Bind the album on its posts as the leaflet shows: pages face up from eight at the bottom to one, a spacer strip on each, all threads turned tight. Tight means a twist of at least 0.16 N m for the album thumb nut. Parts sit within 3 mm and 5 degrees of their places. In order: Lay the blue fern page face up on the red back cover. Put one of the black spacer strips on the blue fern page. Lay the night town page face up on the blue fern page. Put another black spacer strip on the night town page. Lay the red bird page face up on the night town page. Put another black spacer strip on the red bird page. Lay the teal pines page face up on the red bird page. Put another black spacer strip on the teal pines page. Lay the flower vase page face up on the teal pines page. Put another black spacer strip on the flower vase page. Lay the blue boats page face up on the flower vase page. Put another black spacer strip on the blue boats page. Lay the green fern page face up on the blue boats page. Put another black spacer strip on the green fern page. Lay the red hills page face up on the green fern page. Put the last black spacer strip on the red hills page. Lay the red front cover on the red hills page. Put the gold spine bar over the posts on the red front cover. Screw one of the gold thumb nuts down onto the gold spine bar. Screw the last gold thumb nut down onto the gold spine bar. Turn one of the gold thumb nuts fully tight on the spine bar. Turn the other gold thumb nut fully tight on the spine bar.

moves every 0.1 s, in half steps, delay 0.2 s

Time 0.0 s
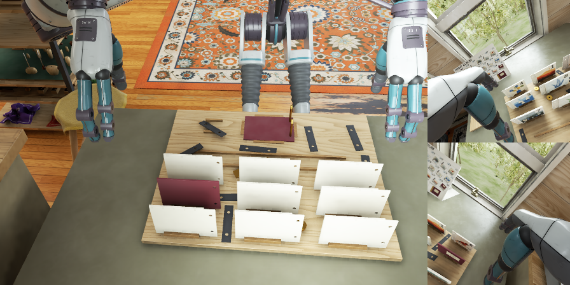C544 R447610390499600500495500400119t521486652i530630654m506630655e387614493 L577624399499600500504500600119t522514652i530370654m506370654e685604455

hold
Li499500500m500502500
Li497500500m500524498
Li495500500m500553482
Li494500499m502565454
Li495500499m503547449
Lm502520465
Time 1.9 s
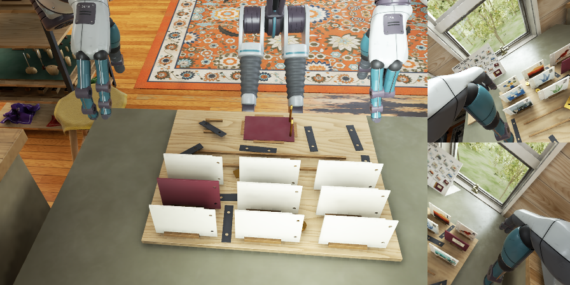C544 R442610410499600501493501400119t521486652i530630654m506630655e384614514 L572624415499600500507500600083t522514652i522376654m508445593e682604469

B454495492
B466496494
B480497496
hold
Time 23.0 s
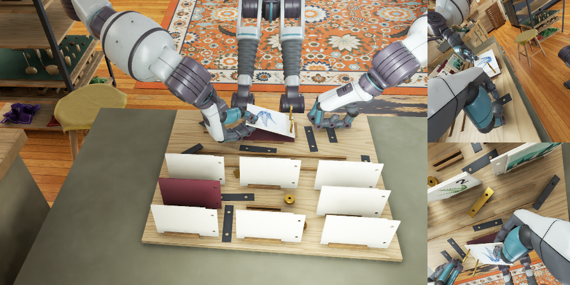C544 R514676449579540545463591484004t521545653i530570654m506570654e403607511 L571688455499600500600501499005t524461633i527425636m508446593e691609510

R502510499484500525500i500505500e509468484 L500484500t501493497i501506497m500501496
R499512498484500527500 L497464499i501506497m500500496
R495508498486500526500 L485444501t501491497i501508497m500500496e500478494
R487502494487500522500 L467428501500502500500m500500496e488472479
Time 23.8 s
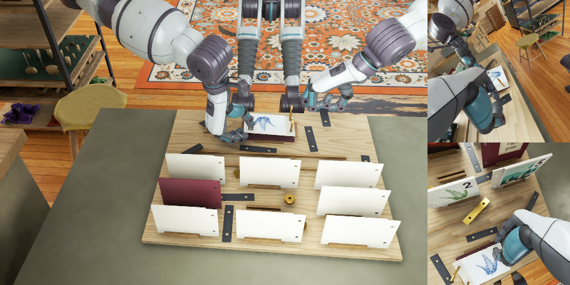C544 R510679447562570535439572466016t521541653i530577654m506576654e405597507 L562672456499600500600501498005t524461634i527426636m508446584e689604506

R504432475482490496500 L427496505500504500500e450498450
R530442466467484491500 L449498506
R552456456457480488500 L476500504m500499498
R565464445453478487500e509500490 L494500500
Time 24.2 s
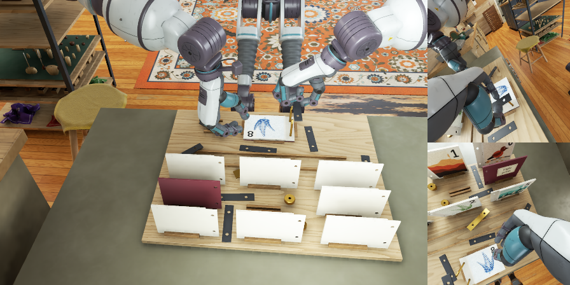C544 R508667441562572531442569456016t521541653i530577654m506576654e403592509 L545669458500600500600500495005t524461633i527426636m509446580e677604493

R576472439450478486500e515506484
R582472432450478484500e523512477
R583474430450478484500
R583476430450478484500
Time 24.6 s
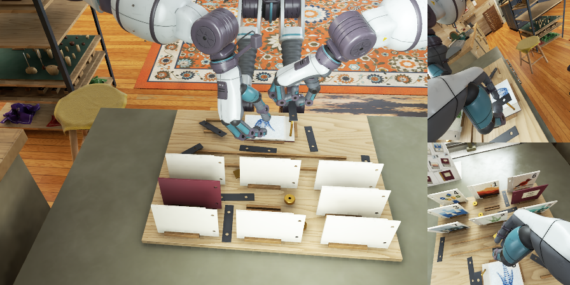C544 R522659428564575516457553427016t521540653i530577654m506576654e405592507 L543669458500600500600500495006t524461633i527426636m509445579e675604491

R583478430450478484500
R583478430450478484500
R578484433452480485500e537548474
R568496441457482486500e537554478
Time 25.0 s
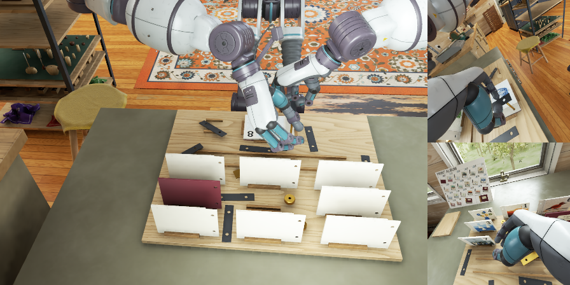C544 R540654413570571502476526406016t521540653i530577654m506576654e412597501 L543669458500600500600500495006t524461633i527426636m509445579e675604491

R546518462471488489500e528558488
R523540481485496493500e515556499
R506532494 L498500501
R502512499
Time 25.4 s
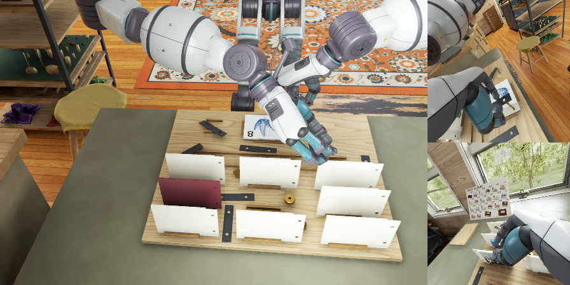C544 R553654402575566493489502401016t521540653i530577654m506576654e419606496 L543669458500600500600500495006t524461633i527426636m509445579e675604491

hold
hold
hold
hold
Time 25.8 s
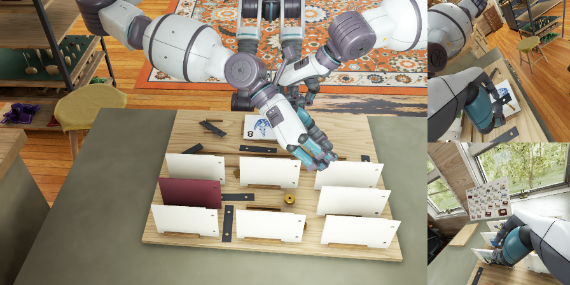C544 R553657401576564492489501401016t521540653i530577654m506576654e420611496 L543669458500600500600500495006t524461633i527426636m509445579e675604491

L503500501497502503500
L503500501494504506500
L504500501492506507500
L504500501494504506500
L502504499
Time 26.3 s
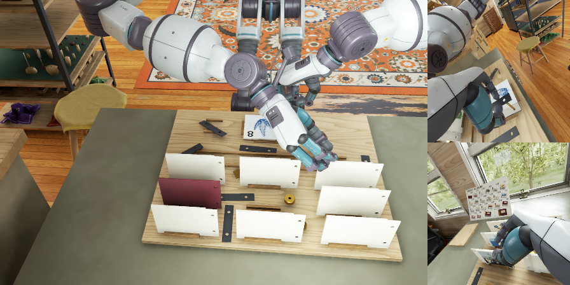C544 R553657401576564492489501401016t521540653i530577654m506576654e420611496 L543669458498600498600502494006t524461633i527426636m509445579e676605492

L500510500
L498512501500502500500
L498512501
L500512500
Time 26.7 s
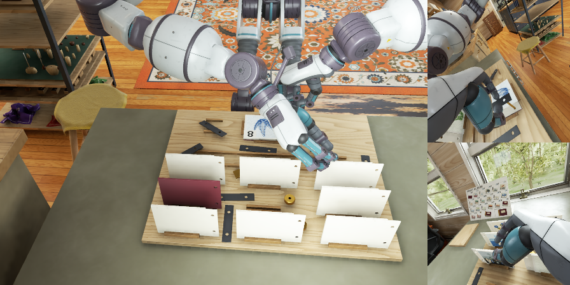C544 R553657401576564492489501401016t521540653i530577654m506576654e420611496 L544670458495600495600505492006t524461633i527426636m509445579e677606494

L500512500
L500512500
L500510500
L500506500
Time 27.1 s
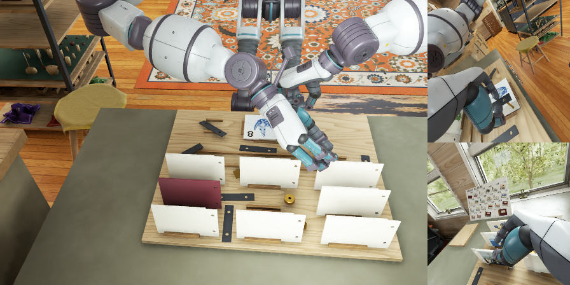C544 R553657401576564492489501401016t521540653i530577654m506576654e420611496 L543672458495600495599505491006t524461633i527426636m509445579e677608494

hold
hold
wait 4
R501524497t500497500i500502500m500502500 L500516500
R501544497498500501500 L500532500
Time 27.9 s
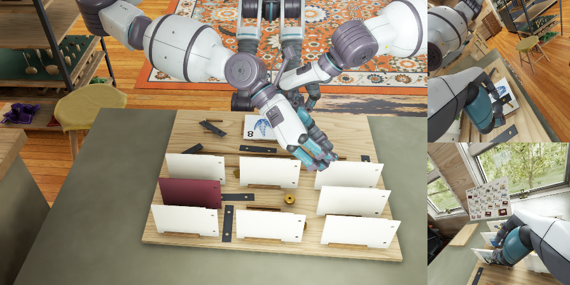C544 R553657401576564492489501401016t521540653i530577654m506576654e420611496 L543674458495600495599505491006t524461633i527426636m509445579e677608494

R502552499 L500540500503500501500e496514499
R499542498 L500544500t500492498e496514499
R500526500 L500540500503502501500e493516498
L500548500t500495499i500503500m500500502
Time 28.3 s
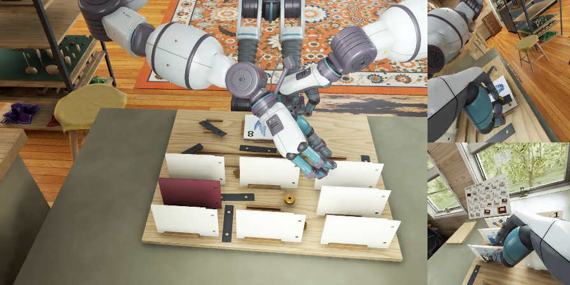C544 R553664401576565491489500401020t521538653i530578654m506578654e421616497 L543679458494600496599505491005t524461633i527427634m509445579e676610494

L500528500m500501504
Lm500501505
L500500500
Lm500500503
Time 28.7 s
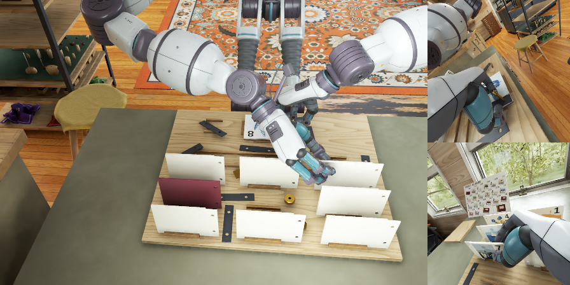C544 R553668401576565491489500401020t521538653i530579654m506578654e422619497 L543686458494600498599506490005t524461634i527427635m509445581e675613494

Rm500499500 Lt500497499i500503499
Rt500504500i500497500m500495500 Lt500499500i500501500m500500499
Lt500501500i500499500
Ri500497500m500495500
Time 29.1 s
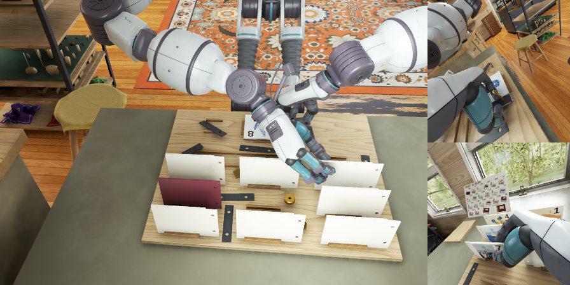C544 R553668401576565491489500401020t521538653i530579654m506578654e422619497 L543686458494600497599506490004t524461634i527427635m509446585e675613494

Rt500503500i500496500m500495500 Lt500501500i500499500
Rm500495500 Lt500502500i500498500
Rt500503500i500496500m500495500 Lt500503500i499496500m500500501
Ri500496500m500495500 Lt500505500i499493500m500500505
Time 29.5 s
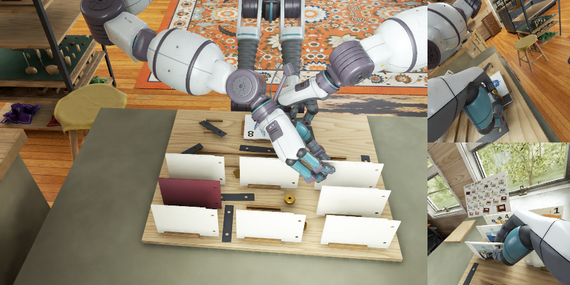C544 R553668401576565491489500401011t521542653i530575654m506571654e422619497 L543686458494600497599506490006t524462634i527426635m509446583e675613494

Rt500503501m500499500 Lt500502500m500500507
Rt500498500i500496500 Lm500500507
Rt500498500i500496500m500501499
Ri500496500
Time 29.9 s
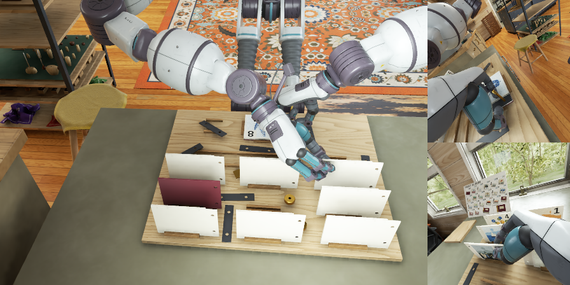C544 R553668401576565491489500401005t521543653i530570654m506567655e422619497 L543686458494600497599506490013t524466634i526420635m509446588e675613494

Rt500504499i500500499m500498499 Lm500500501
Rt501510498i500497498m500497499 Lm500500501
Rt501515496i500494497m500495498
Ri500493497m500495498
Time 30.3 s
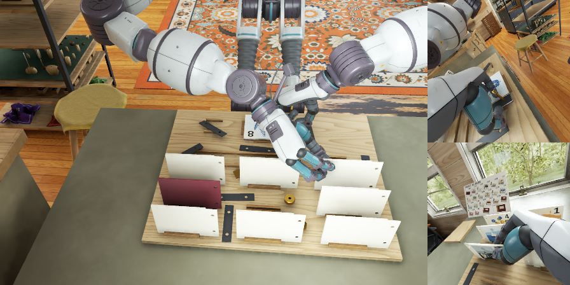C544 R553668401576565491489500401005t521542653i530566654m506568654e422619497 L543686458494600497599506490013t524466634i526419635m509446592e675613494

Ri500492497
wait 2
Ri499493498
L500498500
L500484500
L500464500
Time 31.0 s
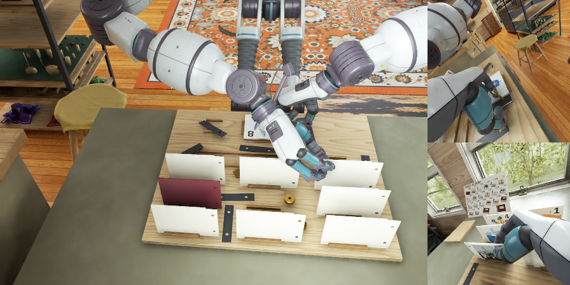C544 R553668401576565491489500401001t521545653i530566654m506567654e422619497 L543686458494600497599506490013t524466634i526419635m509446593e675613494

L500438500
R500498500 L504422499501500497500e505462496
R500480500 L520422497e515458505
R496460501502500499500 L545436494503500497500e529466521
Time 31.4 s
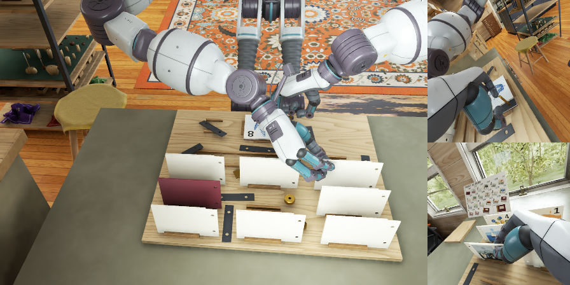C544 R553668401576565491489500401001t521545653i530566654m506567654e422619497 L543676458494600497599506490013t524466634i526419635m509446593e676611494

R488444513513500500500 L575456490503500497500e545476541
R479440525527500499500 L597470486e551480554
R466448536540502498500 L607478485501500497500e557484562
R455466546550502497500 L610480486502502495500e555484563
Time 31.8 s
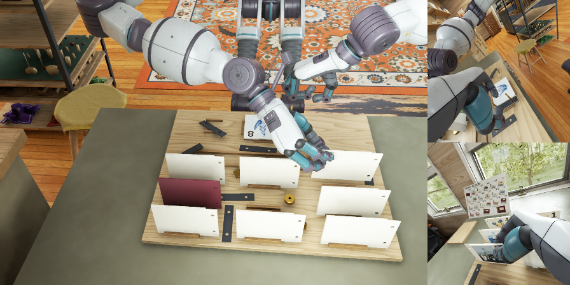C544 R552659403576564495488506401000t521545653i530566654m506566654e420612497 L555664456496600498599504490013t524466634i526419635m509446593e682603499

R450474550554500497500 L605478485e544482556
R447480549554500497500 L597480486503500497500
R452486549554500497500 L577486489503500497500
R453492551556500497500 L554492491
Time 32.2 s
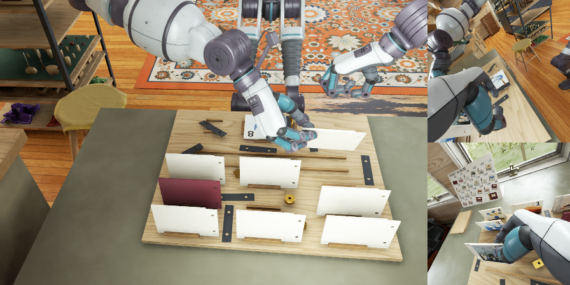C544 R542651413578560516487541410000t521545653i530566654m506566654e414595499 L578659453498600499599502489013t524466634i526419635m509446593e694599512

R453500553556500495500 L528496494
R451508552556500495500 L508500497501500497500
R451518552556500497500e488514513
R451528552554500497500e488514513
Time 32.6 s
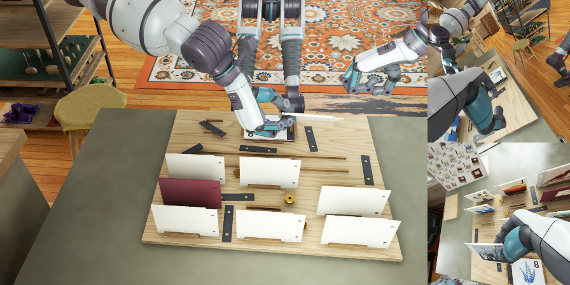C544 R533650426581547536488573433000t521545653i530566654m506566654e409594503 L589657452499600500599501489013t524466634i526419635m509446593e699598519

R451542554554500495500e490526512 L500500500
R452554556554500495500
R453558553554500495500
R456560548550500497500
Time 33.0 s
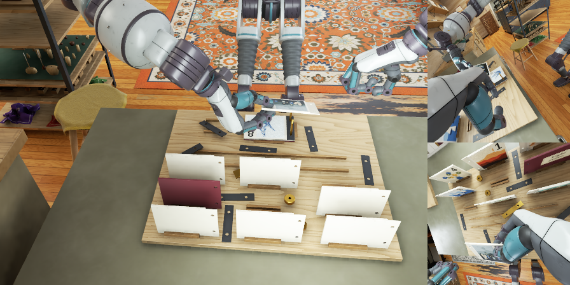C544 R522655438582527550490594466000t521545653i530566654m506566654e406598507 L589657452499600500599501490013t524466634i526419635m509446593e698598519

R465550538539500496500
R476536528527500499500
R486520516515500499500
hold
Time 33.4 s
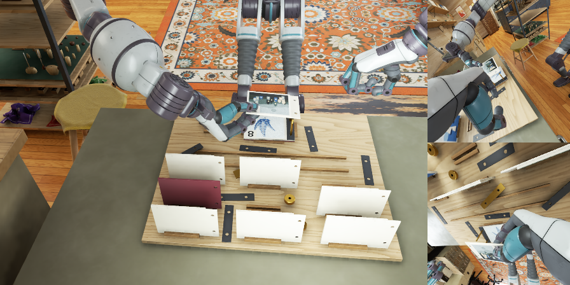C544 R514665447584508554492600498000t521545653i530566654m506566654e404606509 L588657452499600500599501490013t524466634i526419635m509446593e698598519

hold
hold
hold
hold
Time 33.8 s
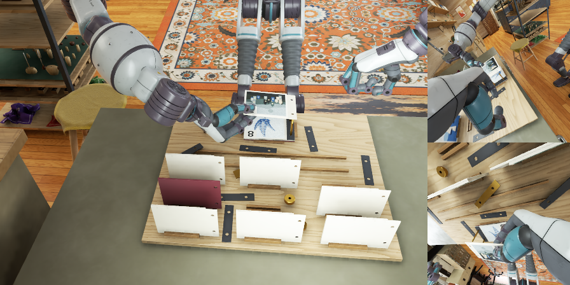C544 R513667449584506555492600502000t521545653i530566654m506566654e404608510 L588657452499600500599501490013t524466634i526419635m509446593e698598519

hold
R502506499499500498500
R503512501499502496500
R503514501499502496500
R500512500e500500500
R500512500
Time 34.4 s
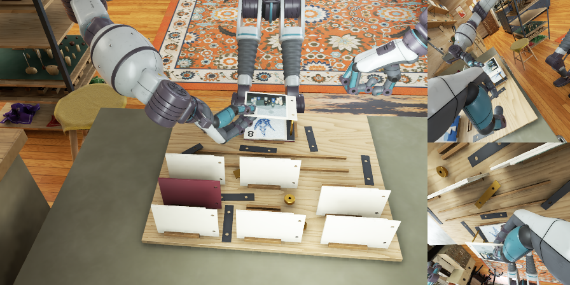C544 R514668449584505554493600501000t521545653i530566654m506566654e404609510 L588657452499600500599501490013t524466634i526419635m509446593e698598519

R500512500
R500512500
R500512500
R500512500
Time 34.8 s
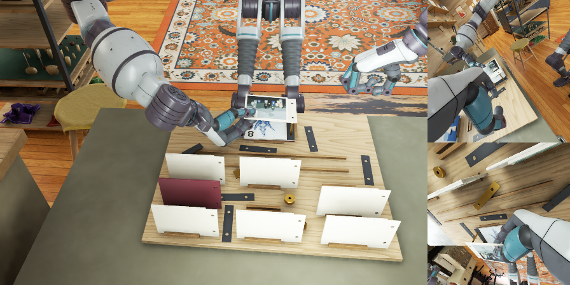C544 R514671449584504554494600501000t521545653i530566654m506566654e404610510 L588657452499600500599501490013t524466634i526419635m509446593e698598519

R500512500
hold
R500502500
hold
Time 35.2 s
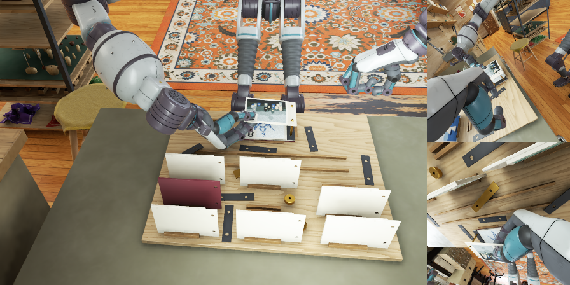C544 R513674449584504554494600501000t521545653i530566654m506566654e405611510 L588657452499600500599501490013t524466634i526419635m509446593e698598519

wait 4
R500502500500500506500
R500504500500500513500i500493497m500495498
R502504499502500516500
R504506501502500518500
